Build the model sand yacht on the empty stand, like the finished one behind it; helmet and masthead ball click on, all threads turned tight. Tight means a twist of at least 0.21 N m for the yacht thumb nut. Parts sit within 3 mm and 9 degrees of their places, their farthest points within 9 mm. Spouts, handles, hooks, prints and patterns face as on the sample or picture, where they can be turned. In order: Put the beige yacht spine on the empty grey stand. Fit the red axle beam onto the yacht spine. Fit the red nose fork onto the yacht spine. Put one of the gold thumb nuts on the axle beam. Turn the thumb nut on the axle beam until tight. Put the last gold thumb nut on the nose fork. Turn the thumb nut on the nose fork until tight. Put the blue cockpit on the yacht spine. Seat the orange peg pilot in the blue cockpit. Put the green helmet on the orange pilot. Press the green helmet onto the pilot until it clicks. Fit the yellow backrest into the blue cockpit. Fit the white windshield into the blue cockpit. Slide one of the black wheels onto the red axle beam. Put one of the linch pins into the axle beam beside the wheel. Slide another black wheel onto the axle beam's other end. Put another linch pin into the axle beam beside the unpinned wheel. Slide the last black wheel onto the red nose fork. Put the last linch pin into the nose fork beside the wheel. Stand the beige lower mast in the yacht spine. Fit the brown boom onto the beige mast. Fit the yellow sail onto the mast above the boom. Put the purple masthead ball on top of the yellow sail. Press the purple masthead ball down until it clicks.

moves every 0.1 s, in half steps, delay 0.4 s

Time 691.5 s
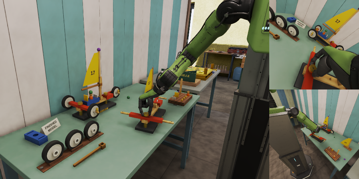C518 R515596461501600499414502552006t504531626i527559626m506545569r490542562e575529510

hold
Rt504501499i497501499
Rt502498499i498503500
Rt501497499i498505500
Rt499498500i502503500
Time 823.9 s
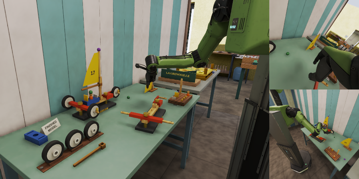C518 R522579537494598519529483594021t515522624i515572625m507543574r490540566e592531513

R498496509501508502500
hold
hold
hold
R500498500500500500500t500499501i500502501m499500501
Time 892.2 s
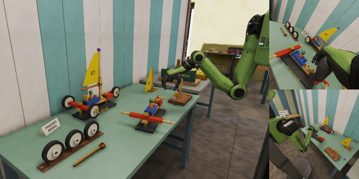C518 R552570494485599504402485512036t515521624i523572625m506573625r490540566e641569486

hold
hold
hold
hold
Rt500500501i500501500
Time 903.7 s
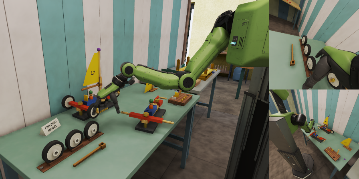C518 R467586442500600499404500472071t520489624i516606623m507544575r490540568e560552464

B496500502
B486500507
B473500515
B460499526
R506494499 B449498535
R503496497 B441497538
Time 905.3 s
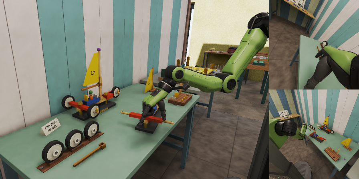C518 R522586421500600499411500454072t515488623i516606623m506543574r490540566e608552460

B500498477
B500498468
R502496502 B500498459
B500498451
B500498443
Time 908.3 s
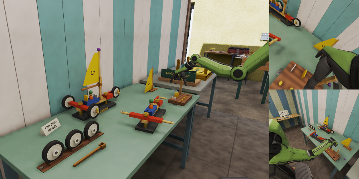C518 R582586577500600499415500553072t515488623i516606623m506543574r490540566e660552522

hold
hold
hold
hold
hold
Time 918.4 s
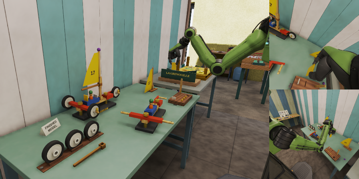C518 R563545557506600496426507566016t515525624i516566625m506545562r490543555e633547536

B510501586
B509501583
B509501580
B509501577
B508501573
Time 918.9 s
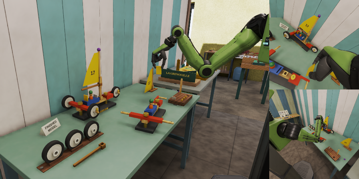C518 R532545515507600497409507540016t515525624i516566625m506545562r490543555e605547517

B508501568
B507501562
B506501556
R502500500 B505500549
B505500542
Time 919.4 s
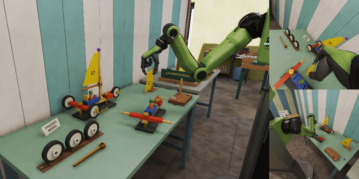C518 R517545471507600499401507513016t515525624i516566625m506545562r490543555e586547493

B504500535
R500500500 B503500528
B502500519
R502498502 B501500511
hold
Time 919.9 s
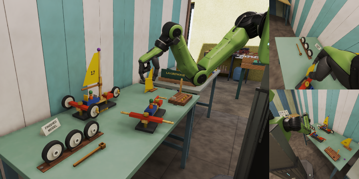C518 R514545440507600501400507494016t515525624i516566625m506545562r490543555e577547473

R500500502
hold
hold
hold
R499510512500506500500t503519495
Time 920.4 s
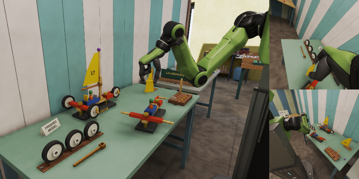C518 R514545432507600501401507489016t515525624i516566625m506545562r490543555e575547467

R498524528500512500500
R500538545502518500500
R502546556502524502500
R503556566502528502500
R506562573501530504500
R509564578501530506500
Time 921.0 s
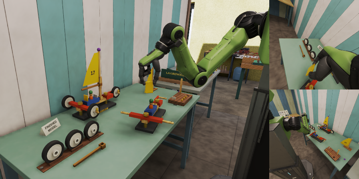C518 R514548435507600501400507493016t516525624i516566625m506545562r490543555e576548470

R513562579503528507500
R515562577503526507500
R516562573503524507500
R514558563501518506500
R513552550501512504500
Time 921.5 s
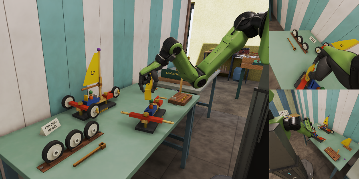C518 R515562452504600501402504518016t517525624i515566625m506545562r490543555e584554488

R509542533502508502500
R504532517500504502500
R501518506
hold
hold
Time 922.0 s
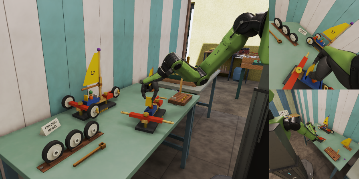C518 R518578470499600502407498536016t517525624i515566625m506545562r490543555e594556507

hold
Rt500519495
hold
R500498498
hold
hold
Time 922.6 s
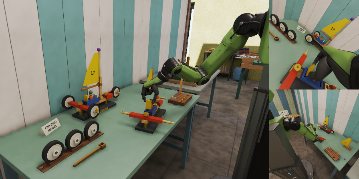C518 R519583472498600501408498538016t517525624i515566625m506545562r490543555e597556509

hold
R502502498
R502506498500500498500
R502510498
R502510498
R502510500498500500500
R500510500
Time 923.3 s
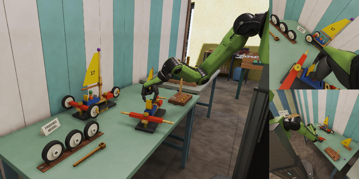C518 R519582472498600501407498538015t515525624i515566625m506545562r490543555e597556509

R500510500
R500510500
R500510500
R500510500
R500512500
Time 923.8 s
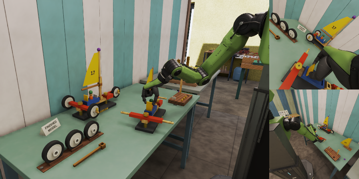C518 R519585472499600501407499538015t515525624i515566625m506545562r490543555e598557509

R500514500500500500500
R502514502
R502514502
R500512500500500498500
R500510500
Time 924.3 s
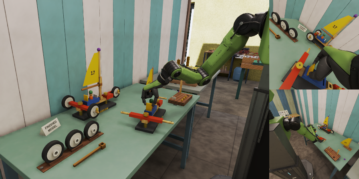C518 R519587472499600500407499538015t515525624i515566625m506545562r490543555e598557509

R500506500500500500500t503518495
hold
hold
R500500500
hold
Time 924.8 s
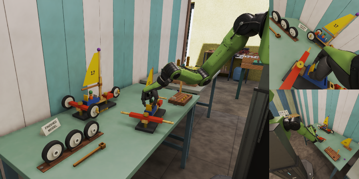C518 R519589472500600500407500537015t515525624i515566625m506545562r490543555e599557509

hold
R500502500
R500500500
hold
hold
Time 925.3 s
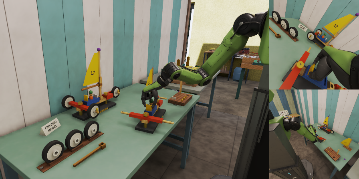C518 R519589472500600500407500537015t516525624i515566625m506545562r490543555e599557509

hold
Rt502517496i502483495
Rt501508498i501492498
Rt500499500i500501500
Rt500498500i500502500
Rt500497500i500503500
Rt500497500i500503500
Rt500493500i500508500m500499504r500499503
Rm500498507r500497506
Rt500496500m500498507r500497507
Rm500500506r500499506
Rm500501505r500500505
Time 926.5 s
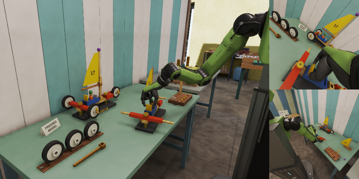C518 R519589472500600500407500537021t515522624i515570625m506545562r490543555e599557509

hold
hold
R500480498500502500500m500500501
R499460496502502500500
R500444482502498498500
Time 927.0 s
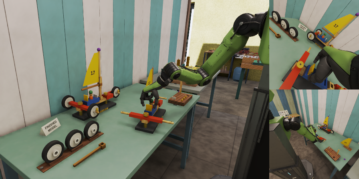C518 R519589472500600500407500537029t515516624i515577625m506543572r490540564e599557509

R500438463503490497500
R503446441501480494500
R505460423500470492500
R507472415500466492500
R507478417499464494500
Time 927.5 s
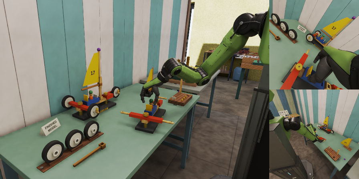C518 R519582470500600501407499538029t515516624i515577625m506543574r490540566e596556507

R506482428499468496500
R506484438498472498500
R504488454498480498500
R503492468498486498500
R502496482
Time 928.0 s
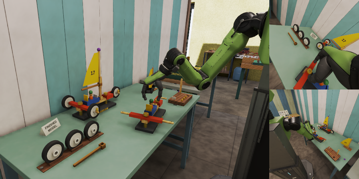C518 R520572452505600502401505512029t515516624i515577625m506543574r490540566e591558490

hold
hold
hold
hold
hold
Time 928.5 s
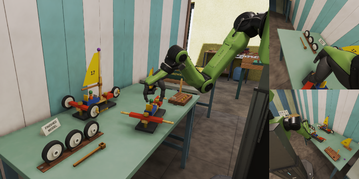C518 R521569441507600502400507496029t515516624i515577625m506543574r490540566e590559481

R500502500
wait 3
B500500498
B500500492
B499500483
B499500474
R502500502 B499500465
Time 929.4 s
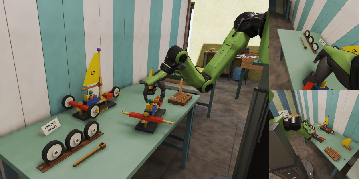C518 R521569441507600502400507496029t515516624i515577625m506543574r490540566e590559481

R500500502 B499500457
R500500502 B498500449
B498500442
B498500436
B498500431
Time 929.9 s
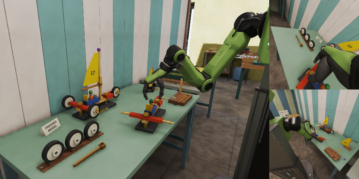C518 R521569451507600502400507503029t515516624i515577625m506543574r490540566e593559487

R500500500 B498500426
B498500422
R500500502 B497500420
B497500416
B497500416
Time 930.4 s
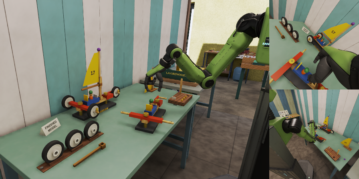C518 R525569481507600500403507522029t515516624i515577625m506543574r490540566e603559503

R503498501500500500500 B498500415
B497500416
R500500500 B497500417
B497500421
B498500424
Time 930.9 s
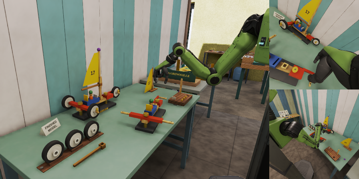C518 R542569527507600498415507552029t515516624i515577625m506543574r490540566e622559522

B498500429
B498500434
B498500441
B498500447
R499500499 B498500454
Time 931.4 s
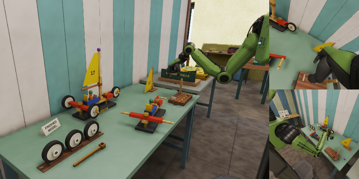C518 R571569562506600496434507575029t515516624i515577625m506543574r490540566e646559533

B499500463
B499500471
B499500480
B500500489
R498498499500498500500
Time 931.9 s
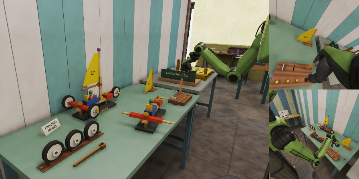C518 R597569581505600495451507587029t515516624i515577625m506543574r490540566e664559537

hold
hold
hold
hold
R488508493500494500500t500497500i500503500
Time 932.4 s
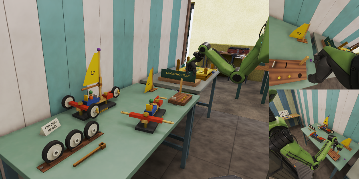C518 R606569585505600494457507590029t515516624i515577625m506543574r490540566e670559538

R472520487500486500500
R455532477499476502500i500503500
R442540470500470503500
R433548463500466503500
R426554456502464504500
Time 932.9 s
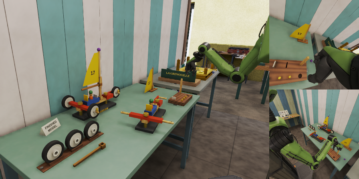C518 R605570585505600494455507589030t515516624i515578625m506543574r490540566e669559537

R423556449502462507500
R426560446502464507500
R438560450504470505500
R450556456504476505500
R468548469504486505500
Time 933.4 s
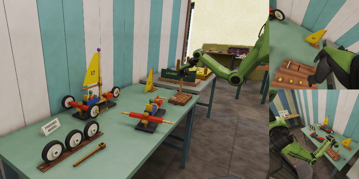C518 R589581577504600496432506573034t515513624i515580625m506543574r490540566e661562527

R483536483502492504500
R493522492
hold
hold
hold
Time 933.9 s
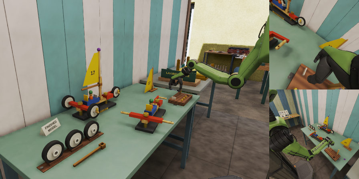C518 R575595566501600499417502555034t515513624i515580625m506543574r490540566e656563516

hold
hold
hold
R500498500
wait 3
R502514501
R503528500
R501540498
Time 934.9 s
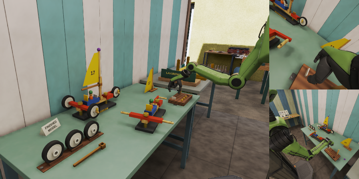C518 R573598565500600500415500553034t515513624i515580625m506543574r490540566e656563515

R500542500
R500538500
R500528500
R500514500
hold
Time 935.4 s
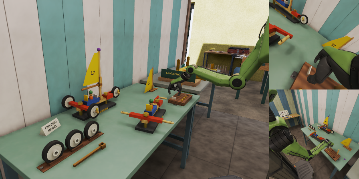C518 R574604565500600500415500553034t515513624i515580625m506543574r490540566e656564515

hold
Rt500505500i500496500
Rt500506500i500495500
Ri500495500
Rt500504500i500495500
Rt500503500i500496500
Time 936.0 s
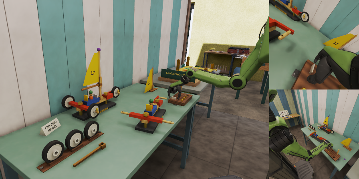C518 R574609565500600500415500553034t515513624i515580625m506543574r490540566e657564514

Rt500499500i500499500
Rt500505499i500494499m500500499r500500499
Rt500502500i500499500m499500500r500500501
Rt500505499i500494499m500500499r500500499
Rt500499501i500501501m500500501r500500501
